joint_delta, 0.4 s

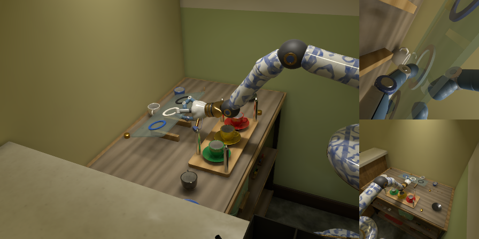R joints 1 69 0 77 0 -40 0, 841 -5 121, 96 0 -27, 27 0 96, 16, tips 0 -9 151, 17 11 109, -17 10 109. Torso joints 575. Base. Camera 235 1040 839, 42 -74 -53, -89 -46 -7

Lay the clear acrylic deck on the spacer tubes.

R499378500676502415499496t500515492i500498500m500498500
